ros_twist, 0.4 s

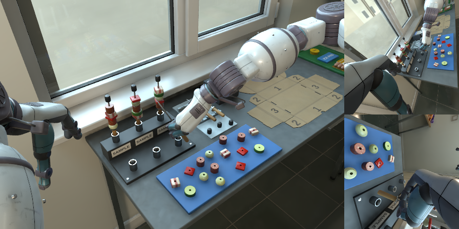R 717 -10 925, 73 -6 -68, -12 97 -22, 0, tips 24 46 133, 28 64 135, 9 56 79. L 693 384 1117, 0 0 -100, -54 84 0, 119, tips 22 14 152, 30 -130 154, 6 -130 154. Base. Camera 207 548 1576, 53 -57 -62, -75 -66 -3

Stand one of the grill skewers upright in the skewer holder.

right_twist: {linear: {x: 0.043, y: 0.159, z: 0.022}, angular: {x: 0.26, y: -0.43, z: 0.47}}
right_gripper: {position: 0.000}
right_thumb: {thumb_x: 0.000, thumb_y: 0.000, thumb_z: 0.000}
right_index: {index_x: 0.000, index_y: 0.000, index_z: 0.000}
right_middle: {middle_x: 0.000, middle_y: 0.000, middle_z: 0.000}
left_twist: {linear: {x: 0.000, y: 0.000, z: 0.000}, angular: {x: 0.00, y: 0.00, z: 0.00}}
left_gripper: {position: 0.119}
left_thumb: {thumb_x: 0.000, thumb_y: 0.000, thumb_z: 0.000}
left_index: {index_x: 0.000, index_y: 0.000, index_z: 0.000}
left_middle: {middle_x: 0.000, middle_y: 0.000, middle_z: 0.000}
cmd_vel: {linear: {x: 0.000, y: 0.000}, angular: {z: 0.000}}
